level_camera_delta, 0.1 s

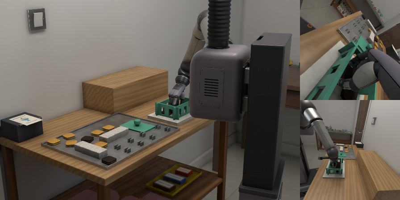R 117 581 1717, 0 100 0, -62 0 -78, 24, tips 12 14 104, 12 64 105, 5 38 52, -8 36 47. Base. Camera 1421, 0 30 95, 100 1 0

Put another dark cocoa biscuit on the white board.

R500512500500500500485t501512498i501488498m500500500r500500500 B500500500
